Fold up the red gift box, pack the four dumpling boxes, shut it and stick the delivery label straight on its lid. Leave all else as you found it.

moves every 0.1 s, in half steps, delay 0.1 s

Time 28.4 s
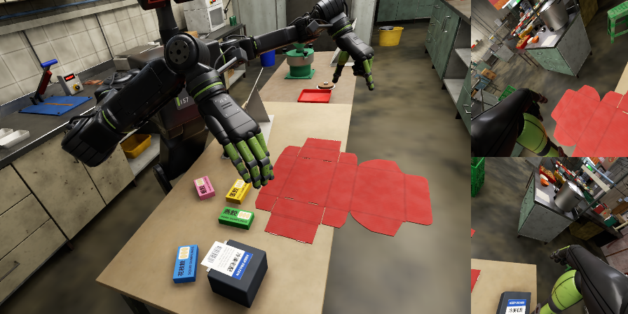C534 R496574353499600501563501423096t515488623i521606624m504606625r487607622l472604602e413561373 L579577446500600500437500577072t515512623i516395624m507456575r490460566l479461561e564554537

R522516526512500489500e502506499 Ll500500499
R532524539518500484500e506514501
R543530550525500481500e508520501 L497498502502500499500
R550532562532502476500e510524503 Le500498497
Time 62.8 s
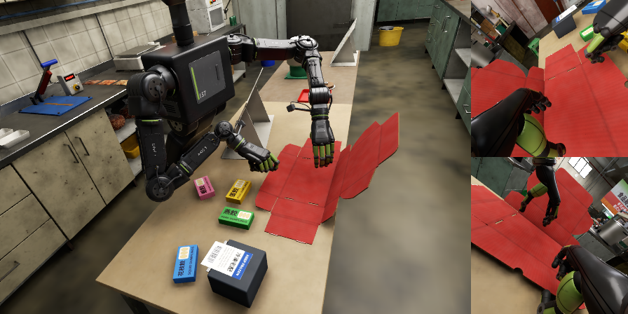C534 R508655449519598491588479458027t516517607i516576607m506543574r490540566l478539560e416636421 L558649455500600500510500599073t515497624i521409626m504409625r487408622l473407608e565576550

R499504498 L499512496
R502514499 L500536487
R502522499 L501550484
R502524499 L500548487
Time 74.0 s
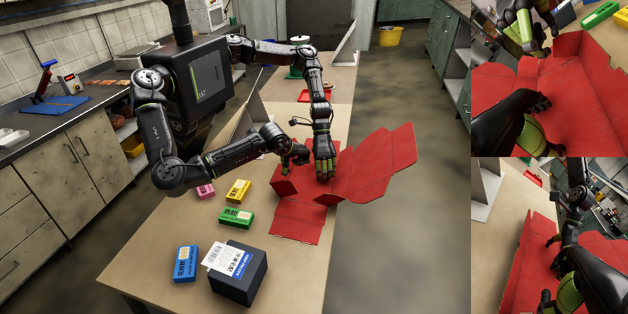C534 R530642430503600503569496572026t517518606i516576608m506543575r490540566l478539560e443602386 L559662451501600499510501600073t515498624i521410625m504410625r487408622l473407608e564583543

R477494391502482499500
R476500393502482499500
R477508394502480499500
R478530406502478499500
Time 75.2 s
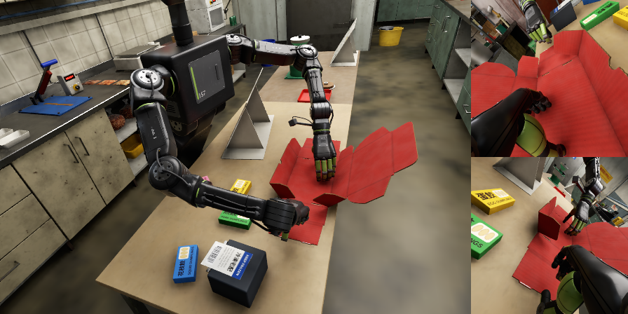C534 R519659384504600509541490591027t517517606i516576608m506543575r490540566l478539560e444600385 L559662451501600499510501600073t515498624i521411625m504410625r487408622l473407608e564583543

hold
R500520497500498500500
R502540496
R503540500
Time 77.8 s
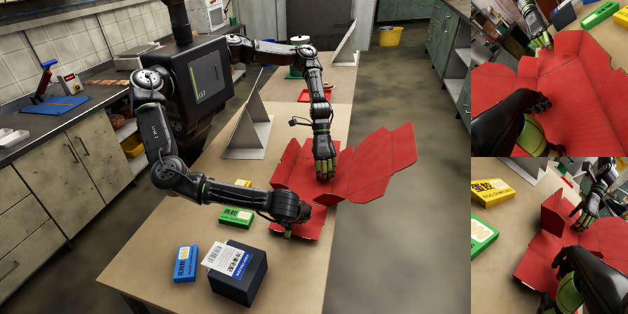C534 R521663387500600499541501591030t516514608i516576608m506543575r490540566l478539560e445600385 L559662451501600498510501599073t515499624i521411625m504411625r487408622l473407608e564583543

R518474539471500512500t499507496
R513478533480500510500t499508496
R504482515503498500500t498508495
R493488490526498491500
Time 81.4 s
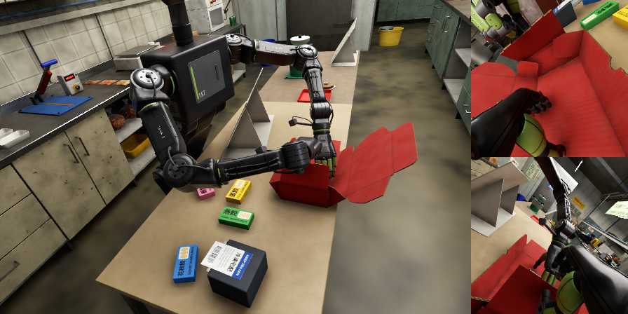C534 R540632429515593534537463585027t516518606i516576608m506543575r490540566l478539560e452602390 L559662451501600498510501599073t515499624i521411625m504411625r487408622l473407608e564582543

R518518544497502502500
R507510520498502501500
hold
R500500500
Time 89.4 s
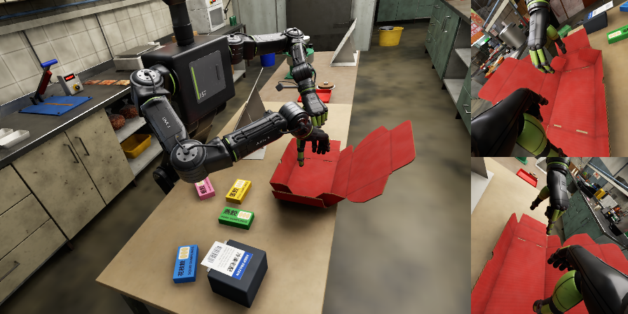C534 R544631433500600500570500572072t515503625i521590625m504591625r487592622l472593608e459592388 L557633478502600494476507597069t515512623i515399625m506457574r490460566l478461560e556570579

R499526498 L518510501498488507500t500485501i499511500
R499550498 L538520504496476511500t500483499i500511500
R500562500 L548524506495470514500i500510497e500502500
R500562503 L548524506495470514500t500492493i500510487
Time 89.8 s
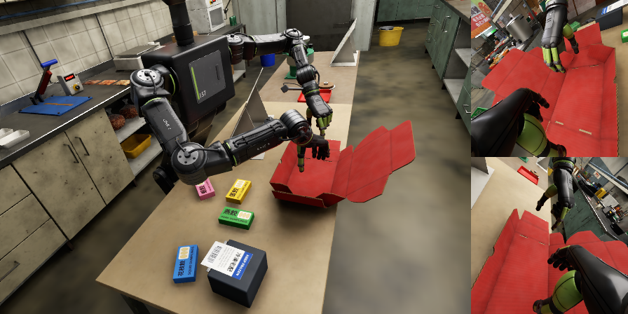C534 R544637433500600500570500572072t515503625i521590625m504591625r487592622l472593608e459595389 L562635478498600492467507594052t515500624i515409626m506457574r490460566l478461560e555571579

R500556503500500500500 L548524506495470514500t501490487i501511483
R499548506 L545526506495470514500t501490486i501509486
R499546506 L545526506495470514500t500496491i501502493
R500546507 L546524505495470514500t499499497i500499500
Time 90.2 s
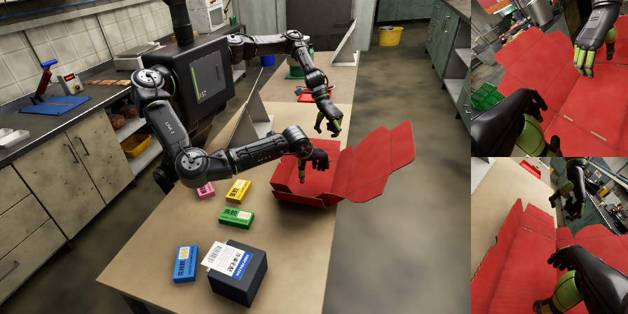C534 R545651434500600500569500572072t515503625i521590625m504591625r487592622l472593608e458600392 L574642480488598486443505582031t516485610i516423609m506457574r490460566l478461560e555573579

R501542504 L546524505495470514500t500495498i501504498m500500499r500500499l501500499
R501536504 L548526506495470514500t500497498i500502500m501500500r499500500l501500500
R498526504 L546526508495470514500t500496499i500504498m500500499r500500499l500500499
R498518501e504502505 L545524506495472514500t501500499i500499500m500500501r500500501l500500501
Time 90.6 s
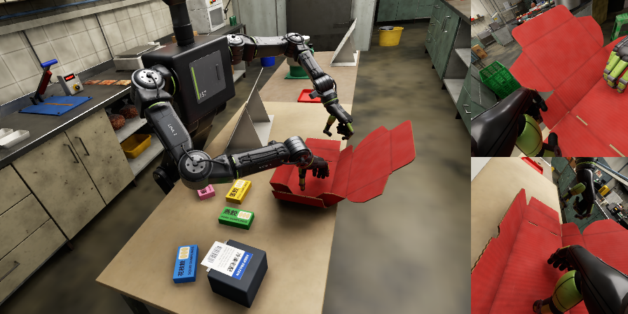C534 R545660435500600500569500572072t515503625i521590625m504591625r487592622l472593608e459605395 L584648481481596479426500567026t516482607i516425607m507457574r490460566l479461559e556575577

R497514500 L545524506495472514500i500499500
R497514500 L548524506495470514500
R497514500 L545526506497470515500t500501500
R496520498 L542524506497472512500l500500499
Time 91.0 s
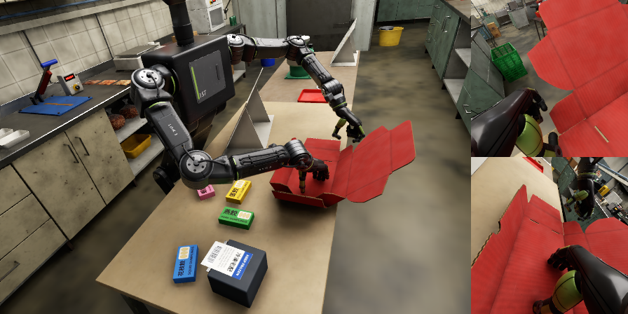C534 R546662435500600500570500572073t515502625i521590625m504590625r487592622l472593608e459605396 L593653482476593472415494552027t517482607i516424607m506457575r490460566l479461560e557578574

R495522496 L527514502498482507500
R493522498t499502500m500503501
Rt499503500
Ri499501500 L499498498
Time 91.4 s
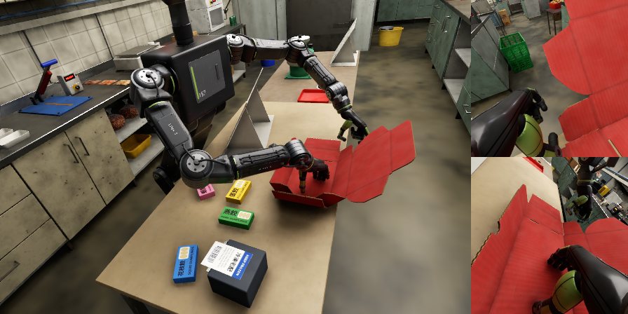C534 R546663436501600500569500572073t516501624i521590625m504589625r487592622l472593608e459605396 L599657483475591466409490540027t516483607i516424607m506457575r490460566l478461559e558580571

Rt499504500m499504501 L495500496
Ri499502500 L474508479
Rt498505500m499505501 L449516463
L440502471502504496500
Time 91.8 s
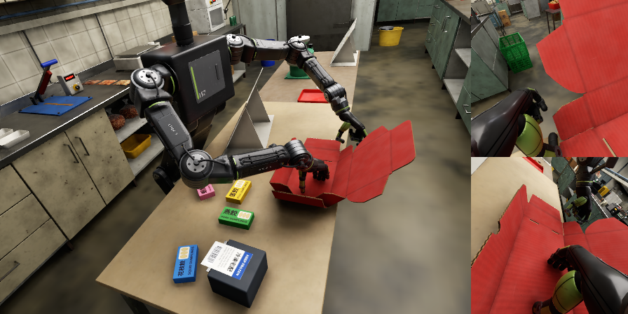C534 R546663436501600500569499572074t516501624i521590625m504589625r487592622l472593608e459605396 L597657481475591467409490541027t516483607i516424607m506457575r490460566l478461559e558581570

Rt498506500m499505501 L440480491504506492500e495494514
Rm499505501 L436466499507512490500
Rm499506502 L428464492507516487500
Rt498507501 L429468469509520483500
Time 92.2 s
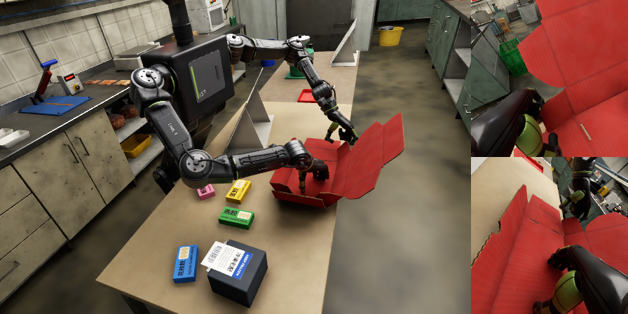C534 R546663435501600500569499572074t515501624i521590625m504589625r487592622l472593608e459605396 L584654479480594472411494545029t516483607i516421608m506457573r490460566l478461559e557581573

L438478449511520479500i501504499
Rm500507501 L457490434512518476500
Ri500499500 L472502431510516477500
Rt498507501 L487508447507512482500i500501500
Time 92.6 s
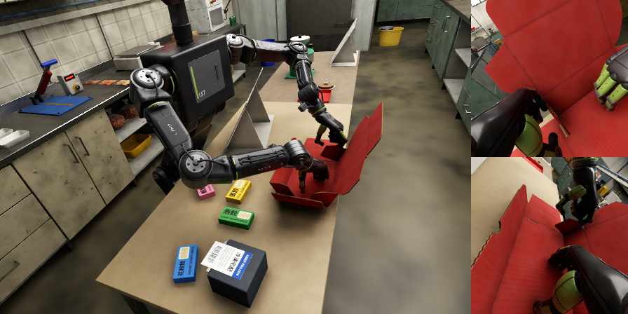C534 R546662435501600500570499572074t515502624i520592625m504590625r487592622l472593608e459605396 L573650468492598481417505556027t516483607i516425607m506457575r490460566l478461559e558584567

L495504471504508489500
L491474502502510493500e505482506
L483444528500514493500e499462538
R494522499t498507500m499507501 L465446550497520490500e487464565
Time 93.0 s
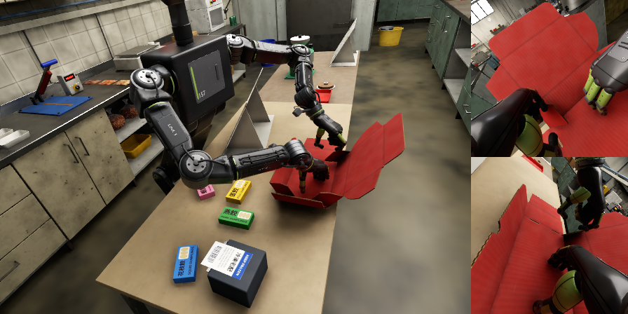C534 R546662435501600500570500572073t515502625i520591625m505590625r487592622l472593608e459605396 L571649464499599484421509561027t516483607i516425607m506457575r490460566l478461559e560585561

L446466561496524485500i500499501e475476577
L431494568495524484500i500499500e465490580
Rm498507501 L423512571496524485500i500499500e460492576
L422520572497524487500
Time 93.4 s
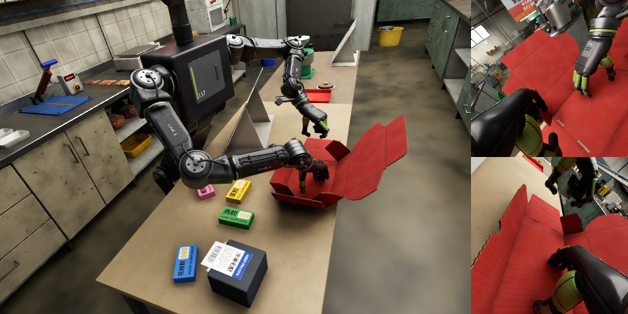C534 R546662435501600500570500572073t515503624i520591625m504591625r487592622l472593608e459605396 L559642478507598480436520574027t516483607i516424608m506457575r490460566l478461559e555580576

L425526570497522487500
Rt498507500 L442538557497518490500
Rm499507502 L464552538497514492500
L496552511499510496500
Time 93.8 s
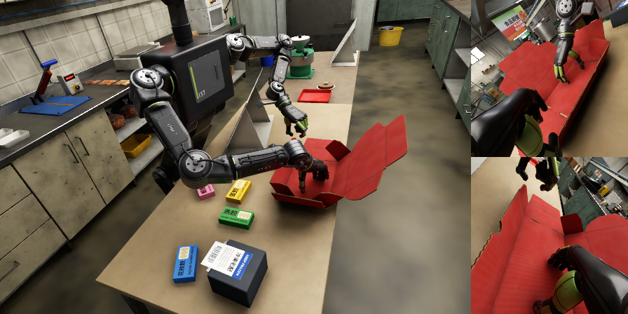C534 R545663435501600500570500572073t515503624i520591625m504591625r487592622l472593608e459605396 L546647491513596477448526582027t516483607i516424607m506457575r490460566l478461559e546578590

L523540490502508499500
L543510470504516502500
L548484458507526502500
L540472447510530503500e535476460
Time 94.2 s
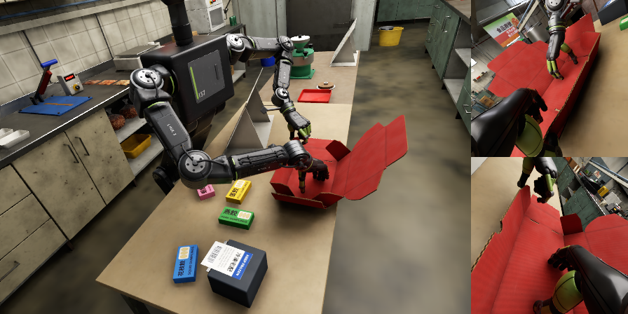C534 R545662435501600500570499572073t515503624i520591625m504591626r487592622l472593608e459605396 L550655489512597477459526587028t516483607i516424607m506457575r490460566l478461559e547580588

Rm499507501 L523476437514532505500e548472441
L503482435519532505500e553470422
L487490437522530506500t500499499e554464409
L471498442521528504500
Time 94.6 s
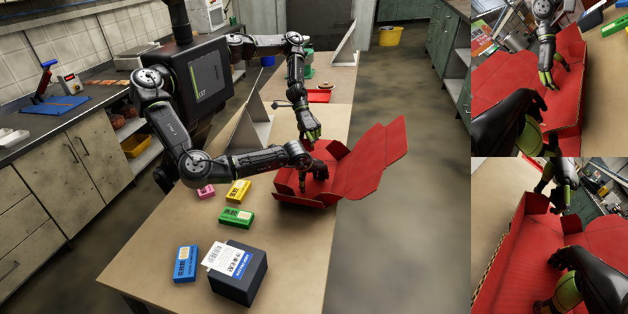C534 R546662435501600500570499572073t515502624i520591625m504590625r487592622l472593608e459605396 L553650477504599486480515597028t516483607i516424607m506457575r490460566l478461559e556575577

L459504446520530503500
L454508460513534500500t500499499
L459506476506534501500
L467498487501528502500
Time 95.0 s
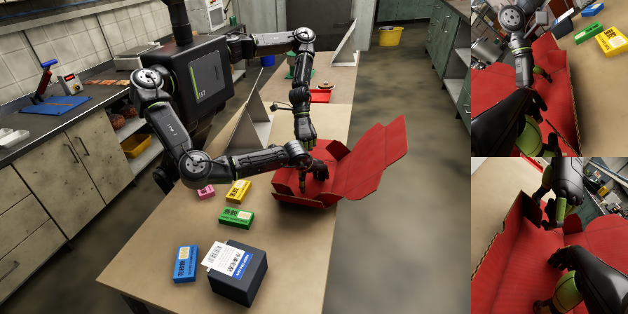C534 R546662435501600500570499572073t515503624i520591625m504591625r487592622l472593608e459605396 L545651467501600496501504600027t516482606i516424607m506457575r490460566l478461559e564569557

L481480492500520500500
L505450504500500500500
L526430518500486500500
Rt497507501 L540448540500492503500e485458559
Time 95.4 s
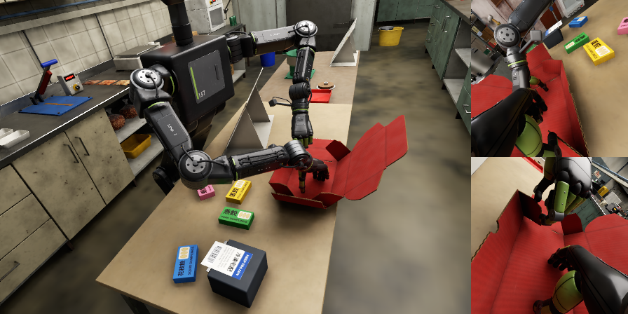C534 R546662435501600500570499572073t515503624i520591625m504591625r487592622l472593608e459605396 L542644466500600496512503599026t516482606i516424607m506457575r490460566l478461559e565562553

L548478556500506503500t500501500e482464562
L555494562498512501500e479478561
L555498562498514501500e474512568
L552502561498514501500e470538573
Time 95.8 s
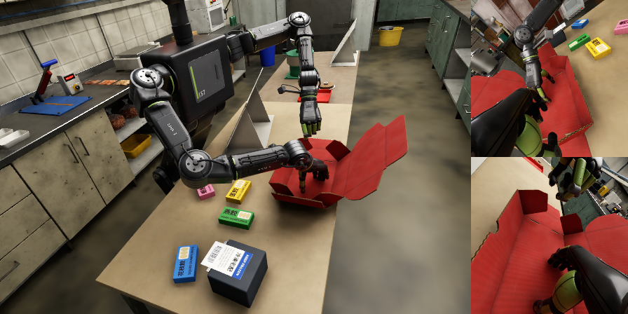C534 R546662435501600500570499572073t515503625i520591625m504591625r487592622l472593608e459605396 L553639478499600495515505599027t516482606i516424607m506457575r490460566l478461559e561554567

L554504567498516501500e468542570
Rm499507500 L563508575498518501500e470528556
L561526577498520501500
Rt499503500i500499500m500503500 L555546572496522501500
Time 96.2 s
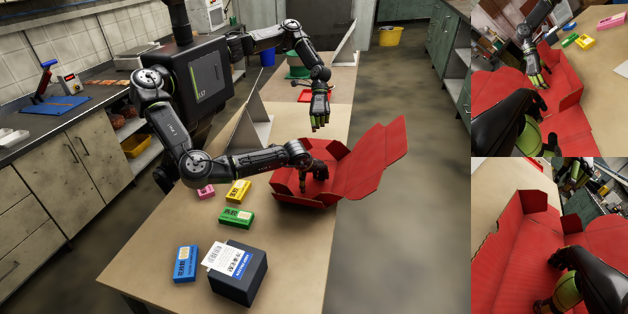C534 R546662435501600500570500572073t515503625i520591625m504591625r487592622l472593608e459605396 L565641494498600494526507596027t516482606i516424607m506457575r490460566l478461559e555562581

Rt500506500i500496500m500498500 L546568563497520502500
Rt500509500i500495500m500497500 L537580555498518501500
Rt500509500 L524560535499514498500
Rt500508501i500498501 L510524513
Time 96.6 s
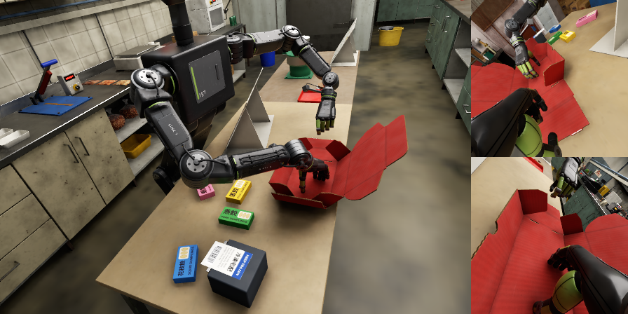C534 R546663436501600500570500572073t515501624i521589625m504590625r487592622l472593608e459605396 L574654506496600492538509592027t516482606i516424607m506457575r490460566l478461559e553568583

Rt500507501i500499501m500500501 L500502500
Rt500506500
hold
Rt500506500i500499500
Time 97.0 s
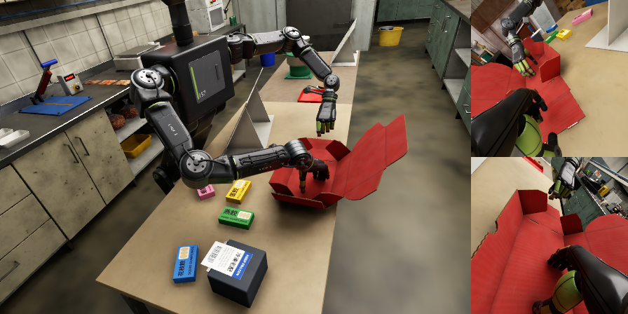C534 R546663435501600500570499572073t516501624i521589626m504590625r487592622l472593608e459605396 L575657508497600492541509591027t516482606i516424607m506457575r490460566l478461559e554570582

Rt499505501
L502500496
Rt499504501i500501500m500501500
hold
hold
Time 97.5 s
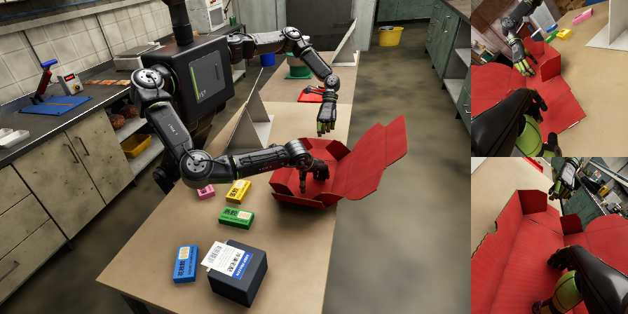C534 R546663435501600500570499572073t516501624i521589626m504589625r487592622l472593608e459606396 L576657508497600492541509591027t516482606i516424607m506457575r490460566l478461559e554570581

Rt499505500i500499500 L499520496
Rt499506500 L501542492e513514475
Rm500500501 L501542492
Ri500499500 L501528494
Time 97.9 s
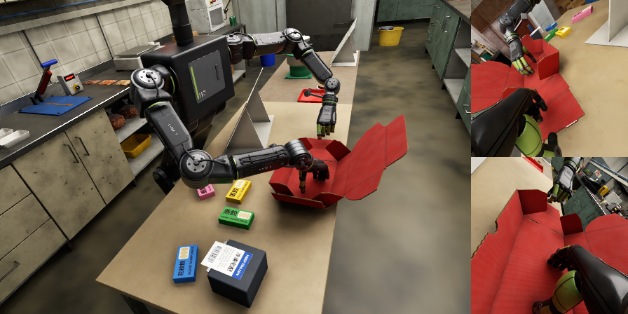C534 R546663435501600500570499572073t516501624i521589625m504590625r487592622l472593608e459605396 L576662507497600492541509591027t516482606i516424607m506457575r490460566l478461559e555572579

Rt499505500 L498520497
Rt499504500i500501500m500501500 L498512497
L498506497
hold
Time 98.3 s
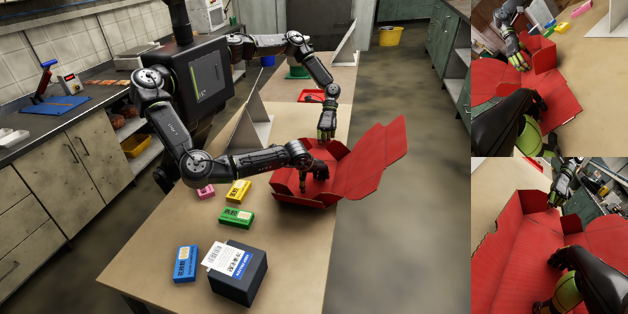C534 R546663435501600500570499572073t516501624i521589625m504589625r487592622l472593608e459605396 L576666507497600492540508591027t516482606i516424607m506457575r490460566l478461559e556574577

Lt500501500
Rt499503501
hold
L495504494t500501501
L492502486
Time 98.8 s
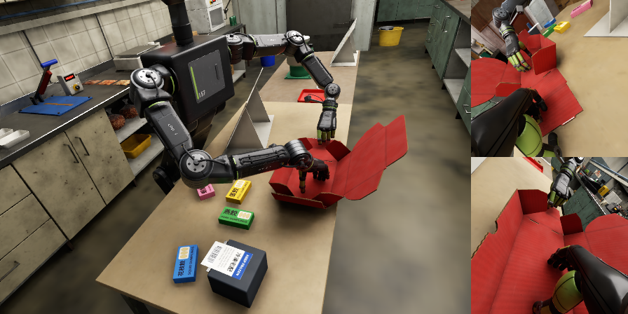C534 R546663435501600500570499572073t516501624i521590625m504590625r487592622l472593608e459605396 L576666506497600493540508591027t516482606i516424607m506457575r490460566l478461559e556574576

L489500483
L489500483
hold
Lt500498499
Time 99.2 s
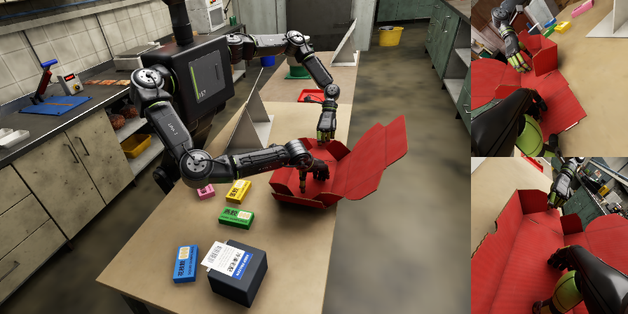C534 R546663435501600500570499572073t516501624i521589625m504590625r487592622l472593608e459605396 L575666504498600493540508591029t516484607i516424607m506457575r490460566l478461559e557574576

L494502492
Lt500497499
hold
L492498489
L490492487503502500500t500496499
L492484486504502499500
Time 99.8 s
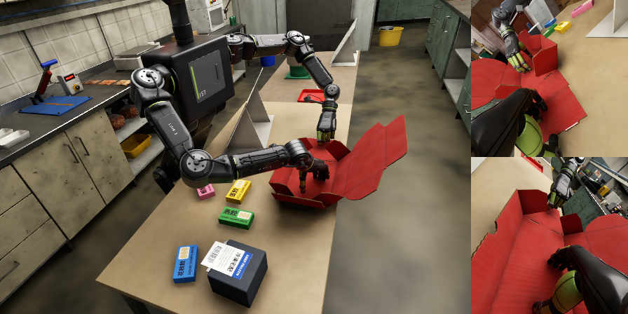C534 R546663435501600500570499572073t516501624i521589625m504589625r487592622l472593608e459605396 L575666504498600493540508591029t516485607i516424607m506457575r490460566l478461559e557574576

L492476486506500498500t500495498
Rt500504500 L491470484514500495500
Rt501505500i500502500 L490468480523500490500t499494497
Rt501506500 L487466473529502488500e515470473
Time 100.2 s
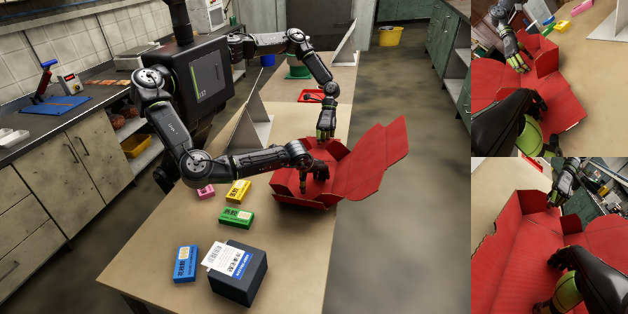C534 R546663435501600500570499572074t514499624i521588625m504590625r487592622l472593608e459605396 L574662503500600499541501591029t517485608i516424607m506457575r490460566l478461559e558570575

L485466467532500486500t498494496e517472467
Rt501505501 L485470467529500485500e518476458
L492476483522500489500t500502500
L504478505497500500500t500504502
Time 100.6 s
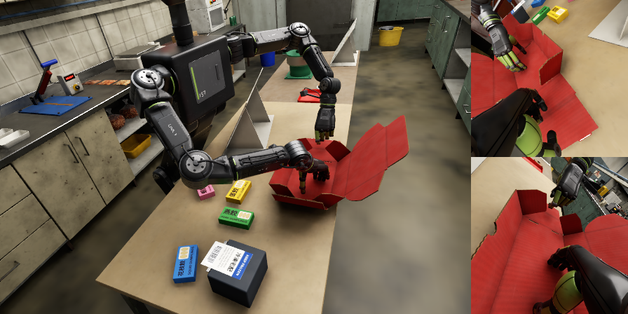C534 R546663435501600500570499572075t514500624i521589625m504591625r487592622l472593608e459605396 L572656498509597521540477589023t516478605i516424607m506457575r490460566l478461559e561564568

L509484526476500511500
L514500537468500517500t500502501
L515522536467500515500
L517546535468500514500
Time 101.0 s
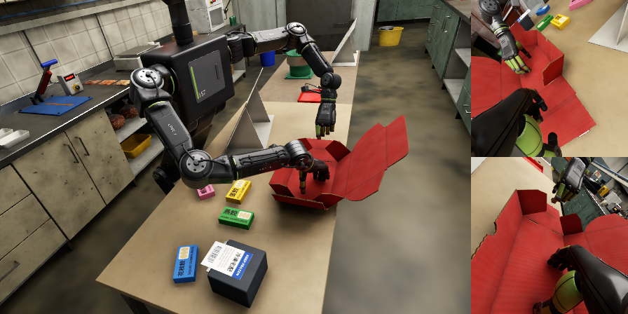C534 R546663435501600500570499572074t514500624i521588625m504590625r487592622l472593608e459605396 L573653502504599510541490591027t516482607i516424607m506457575r490460566l478461559e558566576

L514558532474500512500
L509540521485500507500
L502512506494500502500
hold
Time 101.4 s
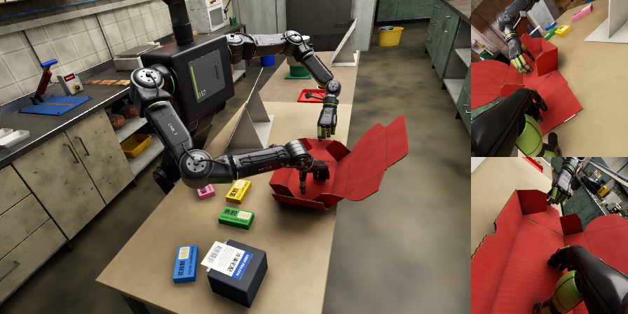C534 R546663435501600500570499572074t514499624i521588625m504590625r487592622l472593608e459605396 L576663508496600492540509591027t516482607i516424607m506457575r490460566l478461559e555574579

hold
hold
hold
L494506492502500499500
L489514486503498498500
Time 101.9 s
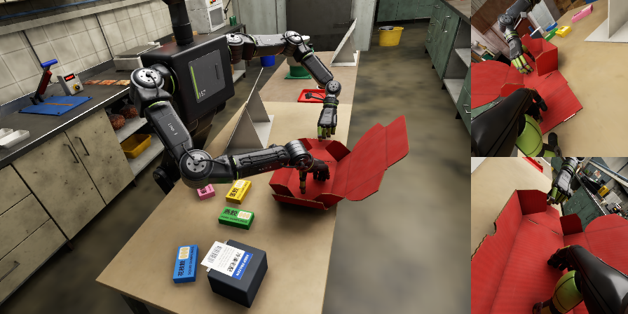C534 R546663435501600500570499572074t514499624i521588625m504590625r487592622l472593608e459605396 L577663508496599491541510591027t516482607i516424607m506457575r490460566l478461559e555574579

L489516488
L496514495
L499508498
hold
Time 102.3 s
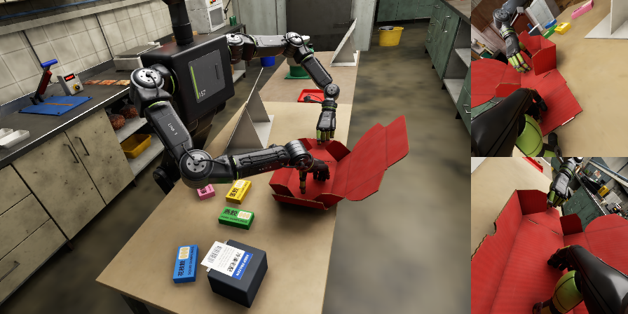C534 R546663435501600500570499572074t514499624i521588625m504590625r487592622l472593608e459605396 L575666506497600492540509591027t516482606i516424607m506457575r490460566l478461559e555575578

hold
L497502492
L493500488
L492500483e507496490
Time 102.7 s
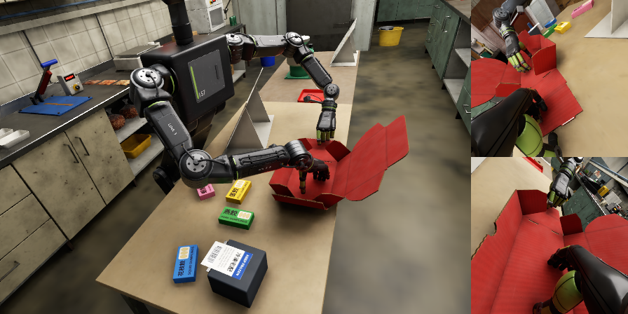C534 R546663435501600500570499572074t514499624i520588625m504590625r487592622l472593608e459605396 L575666505497600492540508591027t516482606i516424607m506457575r490460566l478461559e555575577

L492500483
hold
hold
hold
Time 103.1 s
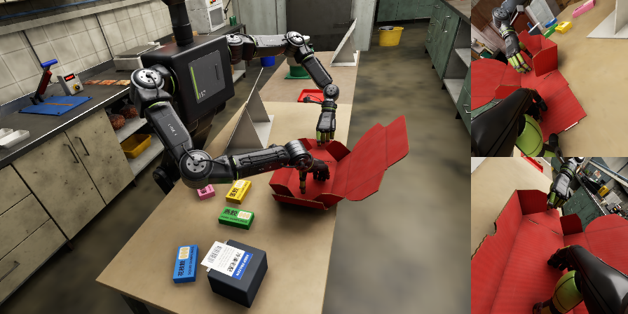C534 R546663435501600500570499572074t514499624i520588625m504590625r487592622l472593608e459606396 L574666504497600492539508592029t517484607i516424607m506457575r490460566l478461559e556575576

L492496489t499498499
L492490486503500500500
L492484486504500499500t499497498
L492476486506502498500t500496498
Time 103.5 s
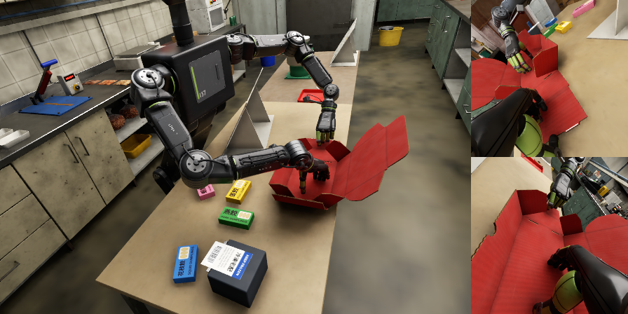C534 R546663435501600500570499572074t514499624i520587625m504590625r487592622l472593608e459605396 L574666503497600494539507592030t516485608i516424607m506457575r490460566l478461559e557574576

L489470483514502495500t499495497
L487468477523500490500t499494497
L487466470527500487500
L486466465532502486500t499493496e521464459
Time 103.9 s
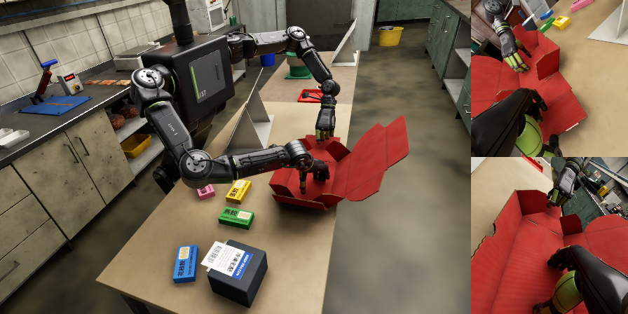C534 R546663435501600500570499572074t514499624i520586625m504590625r487592622l472593608e459606396 L573660502503600507539493592030t516485608i516424607m506457575r490460566l478461559e558569575

L487470467530502487500e520474454
L489478476520500490500t499496497e513484470
L501480504498500501500t500503501e492504519
L509482526478500511500e475518557
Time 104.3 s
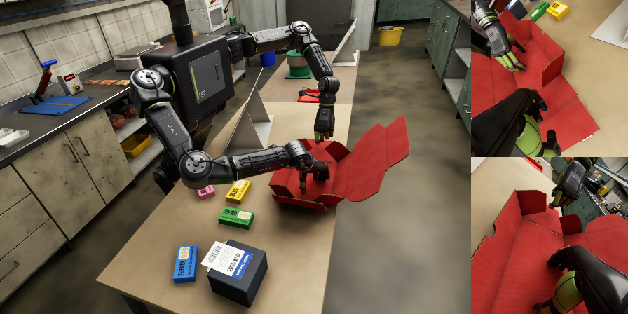C534 R546663435501600501570499572074t514499624i520587625m504590625r487592622l472593608e459605396 L571654496510597523539475589023t516478604i516424607m506457575r490460566l478461559e562563567

L514500537467500515500
L516522538467500515500
L515544536468500514500
L514556532473500511500
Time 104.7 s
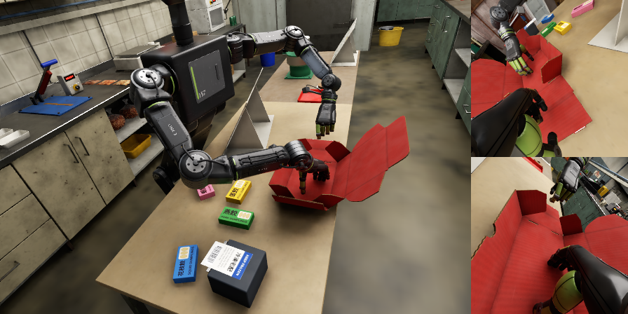C534 R546663435501600500570499572074t514499624i520586625m504590625r487592622l472593608e459605396 L574656504500600501540500592026t516482606i516424607m506457575r490460566l478461559e556569578

L509540521484500505500
L503514508494500502500
hold
hold
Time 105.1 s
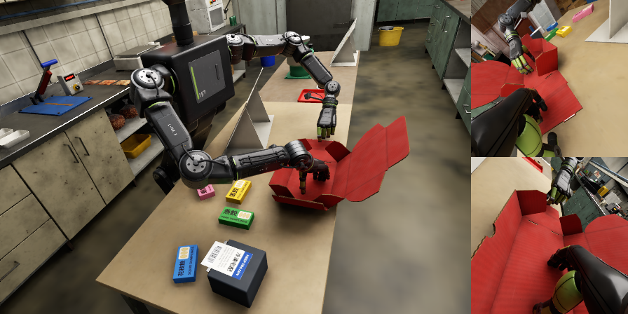C534 R546663435501600500570499572074t514499624i520586625m504590625r487592622l472593608e459605396 L576663507496599490540510591026t516482606i516424607m506457575r490460566l478461559e554575580

hold
L499498498
L496502495
L492508489502498499500
L490514487503498498500
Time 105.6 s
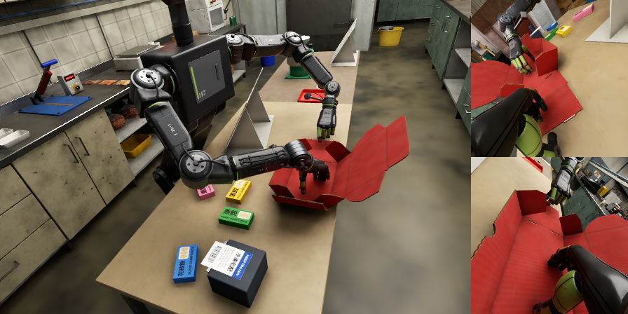C534 R546663435501600500570499572074t514499624i520586625m504590625r487592622l472593608e459605396 L576664507496599491540510591026t516482606i516424607m506457575r490460566l478461559e554575579

L493516490
L496512495
hold
Lt500501501
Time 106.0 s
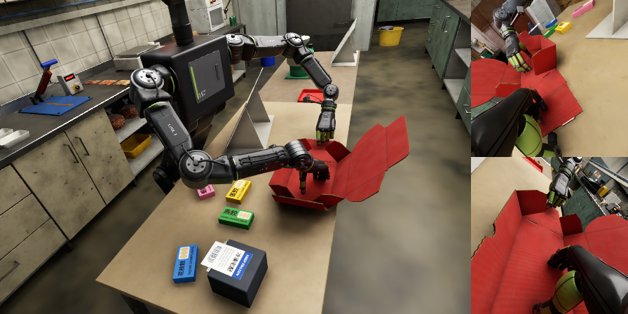C534 R546663435501600500570499572074t514499624i520586625m504590625r487592622l472593608e459605396 L575666505497600492539508592026t516481606i516424607m506457575r490460566l478461559e555576578

hold
Lt500502501
L498502497
L496500491
L493500488t500501500
L491500484
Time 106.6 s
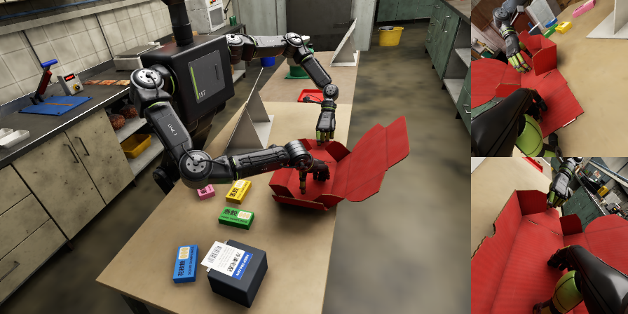C534 R546663435501600500570499572074t514499624i520586625m504590625r487592622l472593608e459605396 L574666504497600492539508592028t516483607i516424607m506457575r490460566l478461559e555576578

L493500488
Lt500499500
L494502492t500498499
Lt500497499
